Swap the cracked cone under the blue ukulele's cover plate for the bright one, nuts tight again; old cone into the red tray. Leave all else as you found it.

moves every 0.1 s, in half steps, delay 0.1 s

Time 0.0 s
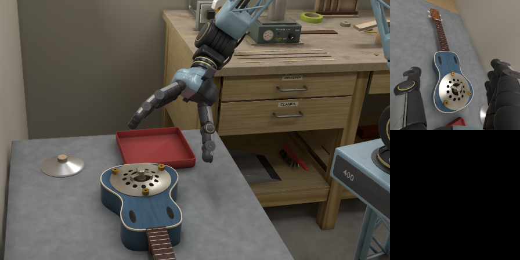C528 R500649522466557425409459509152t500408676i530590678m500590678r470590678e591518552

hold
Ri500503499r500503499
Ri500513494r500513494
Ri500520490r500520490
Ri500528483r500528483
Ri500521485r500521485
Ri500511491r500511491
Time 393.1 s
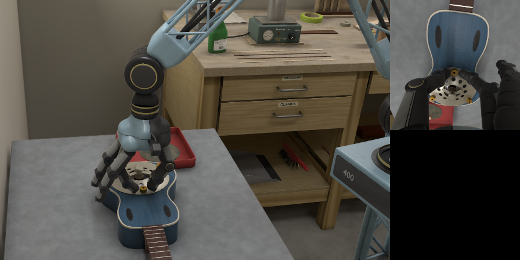C528 R484676513500600500407500464018t500477675i530600674m500519678r470601673e566525510

R502498499500400500500i500516489m500502500r500516489
R500498500500400500500i500512491r500513490
R500498500501400502500i500509492r500509493
R500498500501400502500i500506495r500506495
R502498499500400500500i500504497
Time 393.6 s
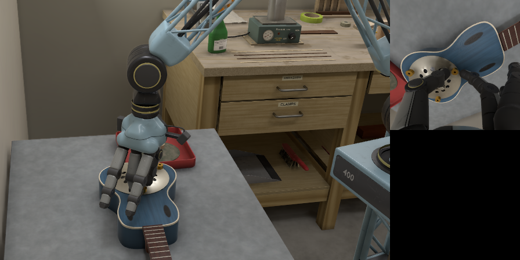C528 R484675513500600500470500404020t500477675i530620661m500521678r470622659e566525520

R502498499500400500500
R500500500500400500500i500501499r500502498
R500502500501400502500r500503497
R500502500501400502500
R500502500500400500500
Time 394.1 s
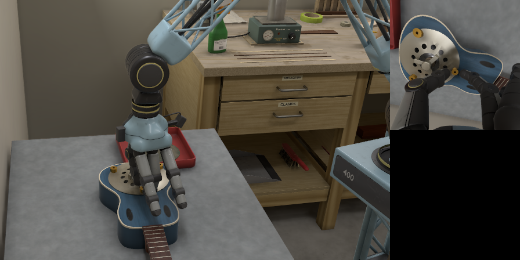C528 R484675512500600500557500418020t500477675i530624657m500521678r470622659e566526530

R501502502500402500500
R501502502500422500500r500504496
R502500499501446502500t500501500m500499500r500503497
R499500498500472500500t500504500m500496500
R500502500500490500500
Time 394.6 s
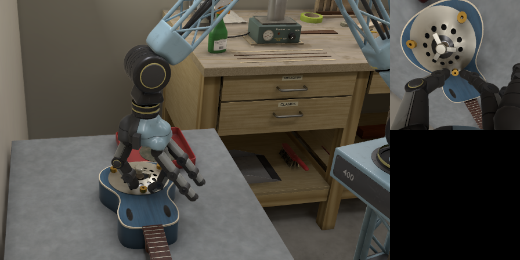C528 R484676513500600500598500479020t500477675i530625657m500521678r470622659e565528539

Rt500504500m500495500r500503497
Rt500499500m500499500
Rt500502499i500496504m500495498r500501499
Ri500493506r500498502
Ri500493506r500497503
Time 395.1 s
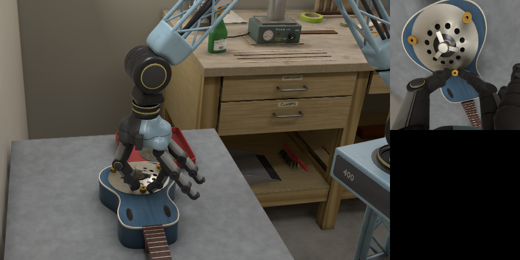C528 R484676513500600500599500484013t500480675i530624657m500517678r470621661e565528540

R500498500500504500500i500494505
R500500500500524500500i500494504r500498501
R499500498500548500500i500496503
R498502499500572500500t500501500i500497502r500498502
R498500501500588500500i500496502r500495504
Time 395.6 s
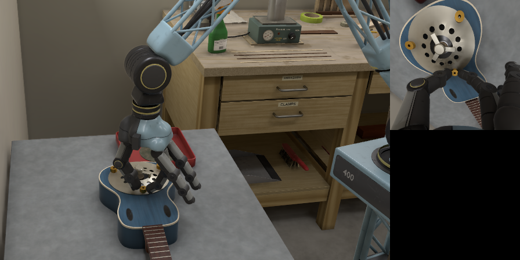C528 R484676513500600500595500467011t500481675i530614666m500516677r470616664e565528537

R498500501499596498500t500502500m500496499
R500502500499598498500i500495503m500495499r500497502
R500502500500598500500t500503499i500495503m500494498r500498501
R500500500500598500500i500494504r500497502
R500500500500598500500i500494504m500494498r500495503
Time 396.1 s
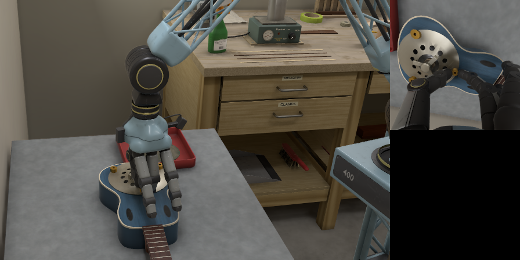C528 R484676512500600500539500408011t500482675i530608669m500516677r470611668e566526528

R498502501499598498500i500495503r500495503
R500502500499598498500i500496502r500496502
R500502500500598500500r500496502
R500502500500598500500r500496502
R500502500500598500500r500495502
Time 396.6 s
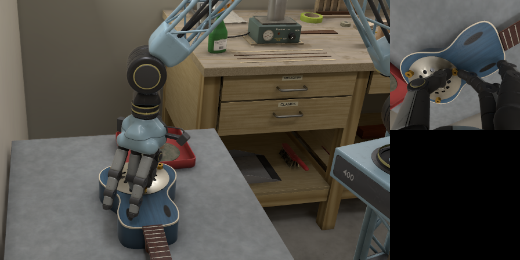C528 R484676513500600500453500412010t500482675i530601673m500516677r470605671e566525518

R498502501499598498500
R500502500499598498500
R500502500500598500500e501504454
R500502500500594500500
R500502500500584500500
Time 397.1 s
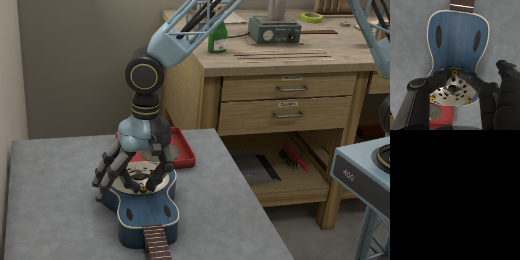C528 R484676513500600500402500481010t500481675i530600673m500515677r470600673e566525508

R498502501500570500500
R500502500500542500500
R500502500500516500500
hold
hold
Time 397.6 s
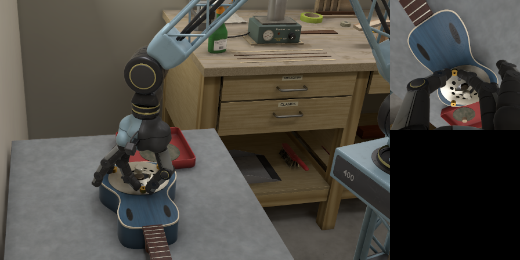C528 R484676513500600500405500532010t500481675i530600673m500515677r470600673e566526502

R499500498t500503499m500497499
Rt500501500m500499500
R500498500t500499500m500501500
R500500500500494500500
R500500500500474500500t500499500m500501500
R500500500500450500500t500499500m500501500
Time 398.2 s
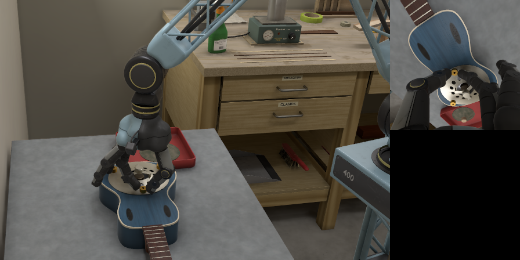C528 R484676513500600500404500529013t500480675i530600673m500516677r470600673e567526502

R500498500500426500500t500498500m500502500
R500498500500410500500t500498500
R500500500501402502500m500501500
R500500500501400502500i500511494m500502500r500511494
R500500500500398500500i500517489r500518489
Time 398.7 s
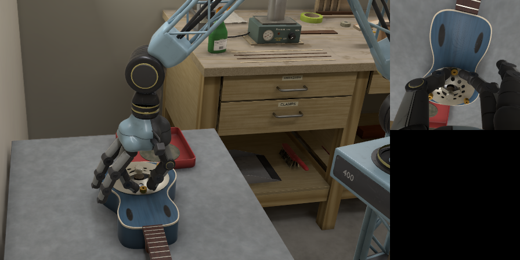C528 R484676513500600500410500457017t500478675i530601673m500518677r470600673e566525509

R500498500500398500500t500499500i500518488m500502500r500518488
R500498500500400500500i500513490m500502501r500512491
R502496499501400502500i500508493r500508493
R502498499501400502500i500505496r500506496
R500500500500400500500
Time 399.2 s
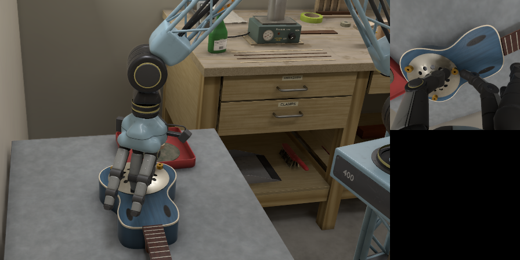C528 R484675512500600500479500402020t500477675i530622659m500521678r470621659e566525519

R500500500500400500500r500502499
R500500500500400500500
R502500501500400500500
R501502502501400502500
R500504500501400502500
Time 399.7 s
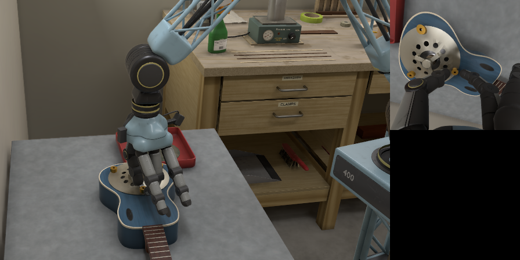C528 R484675513500600500565500424021t500477675i530624657m500521678r470625657e566526530

R500502500500404500500
R500502500500422500500
R500500500500446500500t500501501m500498500
R502500499500472500500t500504501m500495500
R500500500500490500500t500504500m500494500
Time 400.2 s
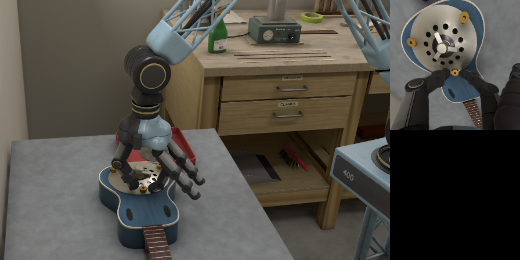C528 R484676513500600500598500482020t500477676i530624657m500520678r470625657e565528539

Rt500505500
Rt500503499m500495498r500499501
Rt500504498i500495504m500492497r500495504
Rt500504498i500493506r500492507
Rt500505498i500493506m500492497r500492506
R500500500500504500500t500504499i500492506r500492506
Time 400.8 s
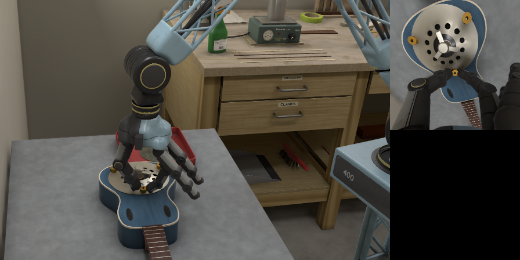C528 R484676513500600500599500484010t500482675i530620661m500516678r470620661e565528539

R500500500500524500500i500492506r500493505
R500500500500548500500i500493505r500492505
R500502500500572500500i500493505r500492505
R499502498500588500500r500493504
R498502499500598500500r500493504
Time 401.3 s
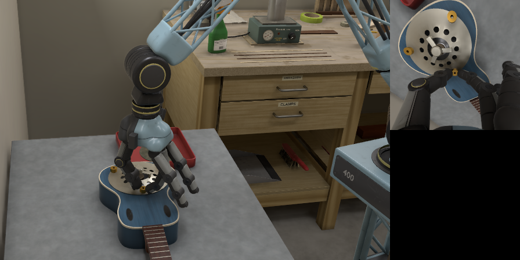C528 R484676513500600500589500454010t500482675i530610669m500516678r470608669e565527535

R498502501500598500500
R498502501499598498500
R498502501499598498500
R498502501500598500500
R498500501500598500500
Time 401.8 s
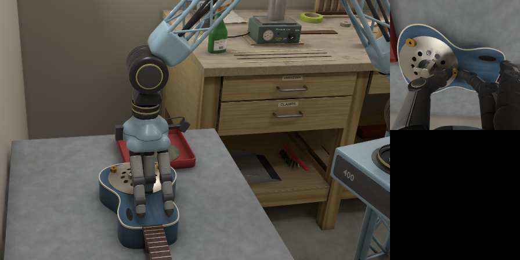C528 R484676513500600500521500402010t500483675i530607671m500516678r470602673e566526525

R498502501500598500500
R498502501500598500500
R500502500500598500500
R498502501499598498500
R498502501499598498500
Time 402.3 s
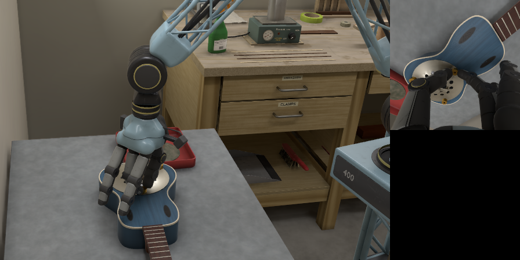C528 R484676513500600500438500422010t500482675i530607671m500515678r470601673e566525515

R498502501500596500500
R500502500500596500500
R500504500500596500500
R501504502500586500500
R500502500500570500500e499504465
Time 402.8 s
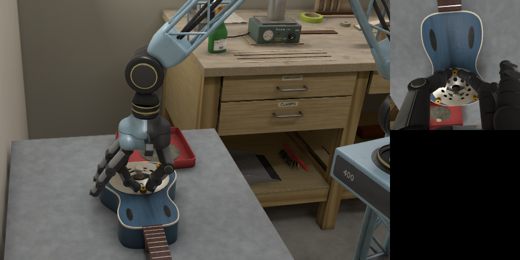C528 R484676513500600500400500498009t500482676i530607671m500515677r470601673e566525506

R500502500500542500500
Ri500501499m500495498r500498501
hold
Ri500500499
Rt500504499i500499501m500496499
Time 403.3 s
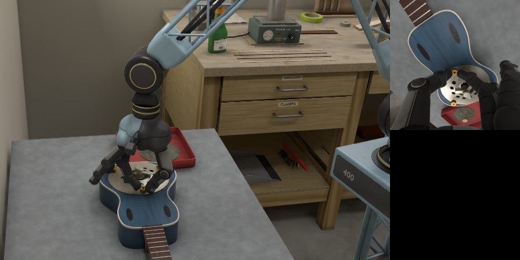C528 R484676513500600500405500532010t500482676i530607670m500515677r470600674e567526501

Rt500501500m500499500r500501500
R498500501t500499500i500500501m500501500
hold
R500500500500494500500t500499500m500501500
R500500500500476500500t500499500i500502498m500501500
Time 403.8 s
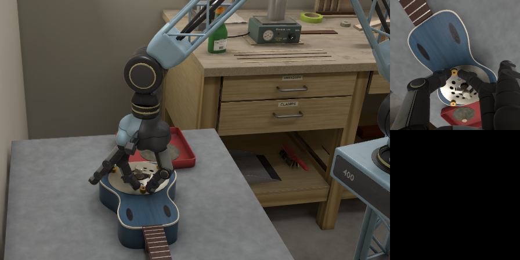C528 R484676513500600500405500531012t500480676i530606671m500516678r470601674e567526501

R500500500500452500500t500497500i500504497m500503500
R500500500500424500500t500496500m500503500
R500500500500408500500i500504497
R500500500500400500500t500499500i500505496m500502500r500505497
R500500500500400500500i500514490r500513492
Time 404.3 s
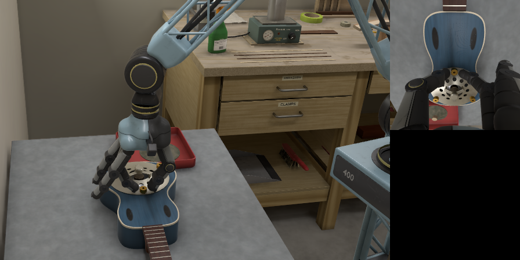C528 R484676513500600500404500474019t500476676i530604673m500519678r470601674e566525507

R500498500501400502500i500513491m500502500r500518488
R502498499501400502500
R502498499500400500500i500511491r500509493
R500498500500400500500i500509492r500506495
R500498500500400500500i500505496r500505495
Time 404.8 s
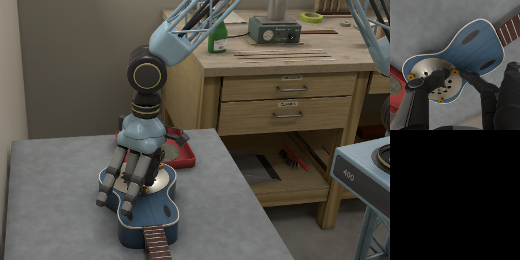C528 R484675513500600500462500408021t500477676i530619662m500521678r470620661e566525517

R502498499500400500500i500505496
R500500500500400500500r500503497
R500500500501400502500r500503497
R500502500501400502500r500503497
R502502499500400500500r500503497
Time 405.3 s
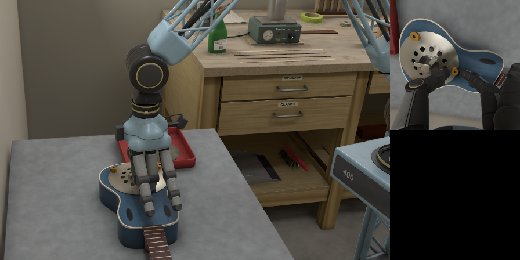C528 R484675513500600500549500413021t500477676i530623659m500521678r470620661e566526527

R501502502500400500500r500503497
R501502502500402500500r500503497
R500500500500422500500
R500500500500446500500t500502500i500502498m500499500r500506494
R500500500500472500500t500505500m500496500r500507494
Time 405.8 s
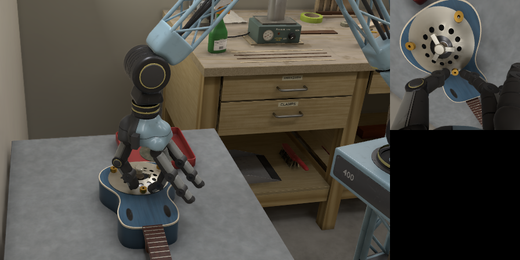C528 R484676513500600500597500475021t500477676i530623659m500521678r470618663e565528537

Rt500505500
Rt500505500m500496500
Rt500502500m500499500
Rt500504498i500500499m500494498r500499501
Rt500505498i500496503m500493498r500494505
Ri500494505m500493498r500491507
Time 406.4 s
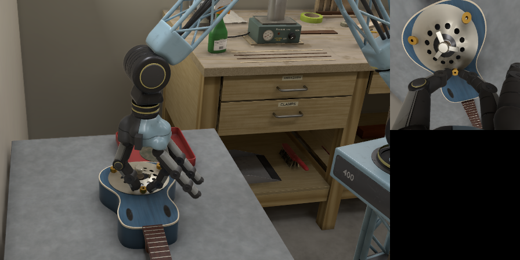C528 R484676513500600500599500483011t500482676i530621660m500517678r470624658e565528539

R500500500500502500500i500495504r500492507
R500502500500522500500i500497502r500492506
R500502500500548500500r500492506
R500502500500574500500i500499500m500494498
R500502500500590500500r500496503
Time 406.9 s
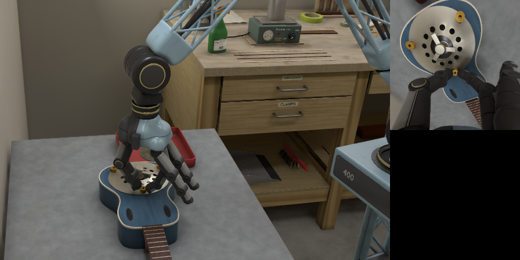C528 R484676513500600500595500467009t500483675i530610669m500516677r470612667e565528537

R500502500500596500500
R500502500500598500500
R500502500500598500500r500502498
R498502501499598498500
R498502499499598498500i500505496r500501499
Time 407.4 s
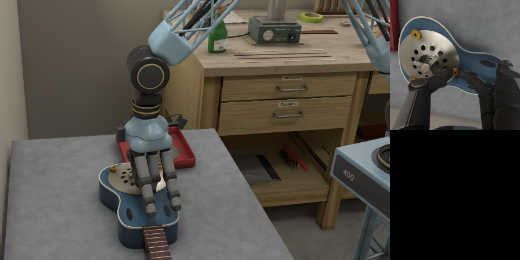C528 R484676513500600500538500408009t500483675i530605672m500516677r470608670e566526527

R498504499500598500500r500496502
R500502500500598500500
R500502500500598500500r500495503
R498504501500598500500r500495503
R498504501500598500500
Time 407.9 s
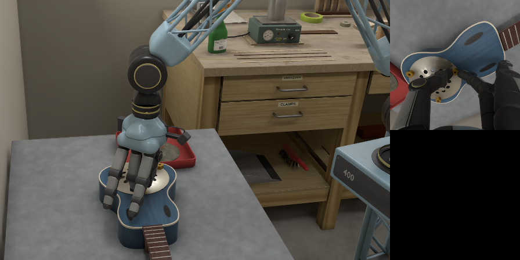C528 R484676513500600500453500412009t500483675i530605672m500515677r470605671e566525517

R498504501499598498500
R498504501499598498500
R498504501500598500500
R500504500500596500500e501504454
R498504501500586500500
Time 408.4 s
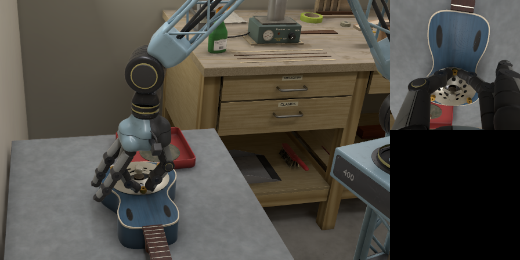C528 R484676513500600500402500481009t500483675i530605672m500515677r470602673e566525508

R498504501500572500500
R498502501500542500500
R498504501500516500500
hold
hold
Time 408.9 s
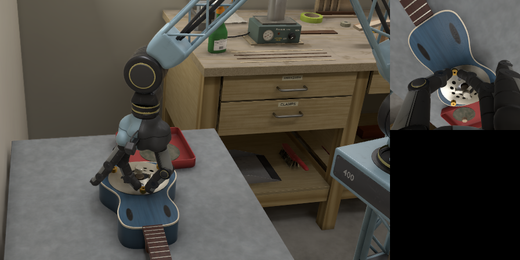C528 R484676513500600500405500532009t500482675i530605672m500515677r470602673e566526501

R498502501t500503499i500505497m500497499r500499500
R500500500t500501500i500502499m500499500
Rt500499500i500499500m500501500r500501500
R498502501500494500500i500498501r500501500
R498500501500474500500t500499500m500501500
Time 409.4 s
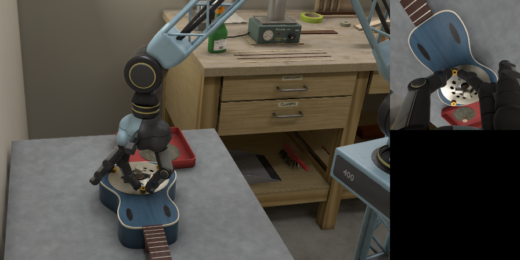C528 R484676513500600500405500531011t500481676i530604672m500516677r470602673e567526501

R500500500500450500500t500499500i500497502m500501500
R500500500501426502500t500497500i500500501m500504500r500503498
R500500500501408502500t500496500i500501500m500503500
R500500500500400500500i500504498
R500500500500400500500i500505497m500501500r500503498
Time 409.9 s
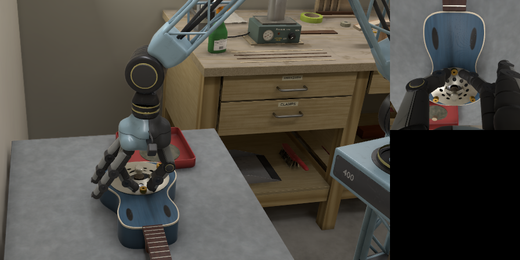C528 R484676513500600500404500473017t500478676i530604673m500519677r470604672e567525507

R500500500500400500500i500510493m500501500r500511493
R502498499501400502500i500511492m500502501r500515490
R502498499501400502500i500508494r500514490
R500498500500400500500i500508494r500509492
R500498500500400500500i500508493r500505495
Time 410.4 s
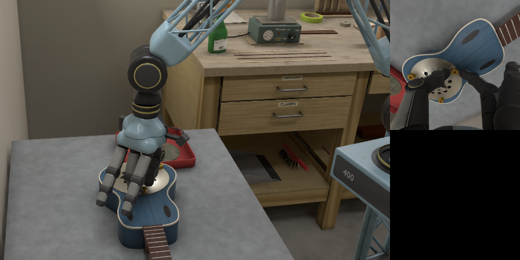C528 R484675512500600500462500408020t500477676i530616664m500520678r470620661e567525517

R500498500500400500500i500507494r500504496
R502498499501400502500r500505496
R500500500501400502500i500505496
R501502502500400500500i500502498r500505496
R501504502500400500500r500502498
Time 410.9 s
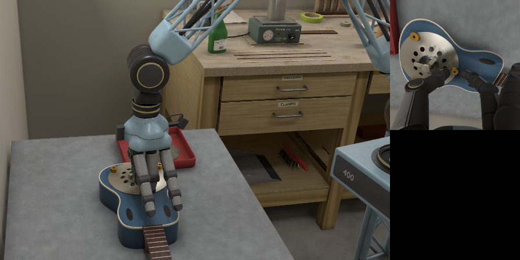C528 R484675512500600500549500413020t500477676i530624658m500521678r470624658e566525527

R500502500500400500500i500502498
R502502499500402500500r500501499
R500502500500422500500
R500502500501446502500t500502500i500502498m500498500r500502498
R500500500501472502500t500505500m500494500
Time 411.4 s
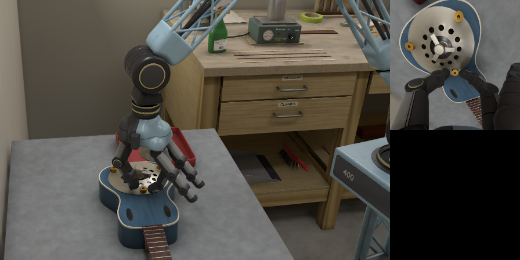C528 R484676513500600500597500475020t500477676i530623659m500521678r470623659e565528537

R502498499500490500500
Rt500505500
R498500501t500501499m500497498r500502498
Rt500503499i500499500m500492497r500499501
Ri500496504r500495504
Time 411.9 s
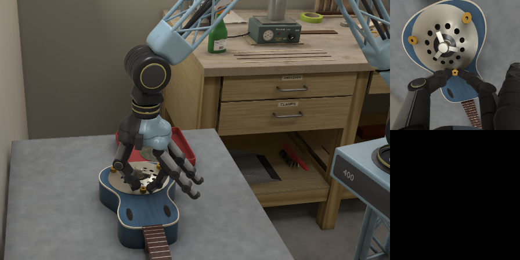C528 R484676513500600500599500484011t500481675i530621660m500516678r470621660e565528538

Rt500503499i500494505m500492497r500494505
R500500500500504500500t500503499i500495504r500493505
R500500500500524500500i500495503r500494504
R498502501500548500500i500496503r500495503
R498502499500572500500r500493504
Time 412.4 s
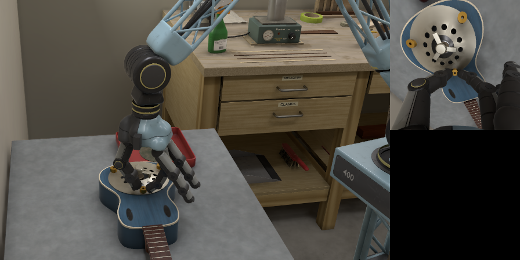C528 R484676513500600500596500472009t500483675i530612667m500515678r470612667e565528538

R498502501500588500500i500496503r500492505
R500502500500596500500i500499501r500492505
R500502500500598500500r500494503
R498502501500600500500r500496502
R498502501500600500500r500497501
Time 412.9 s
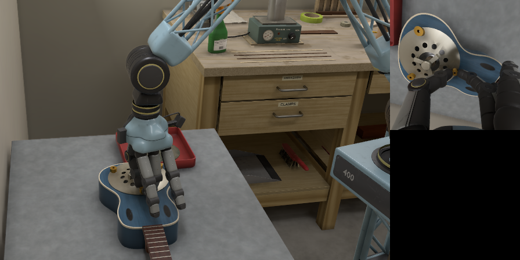C528 R484676513500600500547500412009t500483675i530610669m500515678r470602673e566526529

R498502501499598498500
R498502501499598498500
R498502501500598500500
R500502500500598500500
R500502500500598500500
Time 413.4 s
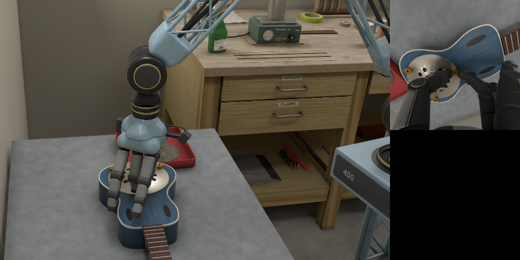C528 R484676513500600500461500408009t500483675i530610669m500515677r470600674e566525519

R498504501499598498500
R500504500500598500500
R501504502500598500500
R501502502500598500500
R501504502499596498500e499506455
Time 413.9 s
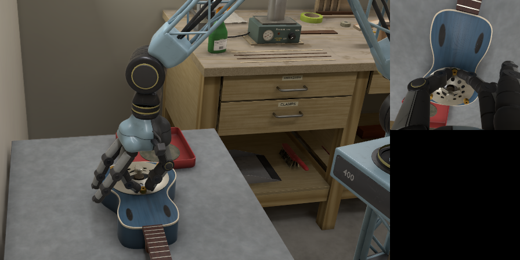C528 R484676513500600500404500472009t500482675i530610669m500514677r470600674e566525509

R500504500499586498500
R500502500500570500500
R500502500500542500500
hold
R500504500
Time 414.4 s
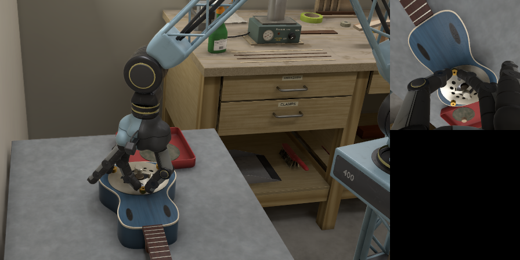C528 R484676513500600500405500532008t500482675i530610669m500514677r470600674e566526501

hold
Rm500496499
R500502500t500501500i500501500m500499500
R500500500t500499500m500501500
hold
R500500500500494500500t500499500i500500501m500501500
R502500499500474500500t500499500i500500501m500501500
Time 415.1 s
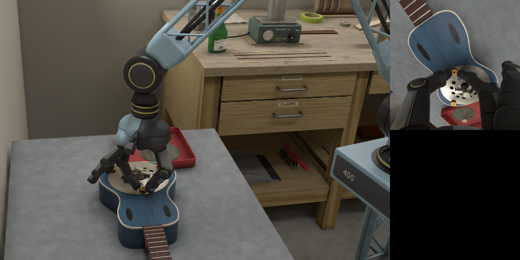C528 R484676513500600500405500532011t500481675i530610669m500515677r470600674e566526501

R502500499500450500500t500497500i500499501m500503500
R500500500500426500500t500496500
R500500500501410502500t500498500
R500500500501400502500i500504497m500502500r500507496
R502498499500398500500i500508494m500502500r500514492
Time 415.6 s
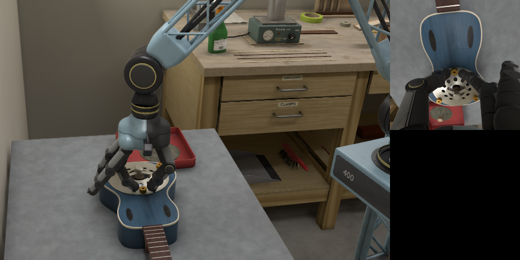C528 R484676513500600500402500483017t500478675i530610669m500518677r470600674e566525506

R500498500500400500500t500499500i500510492m500502500r500516490
R500498500500400500500i500509493r500514491
R500498500501400502500i500508493r500512491
R500498500501400502500i500505496
R502498499500400500500i500505496m500501500r500504496
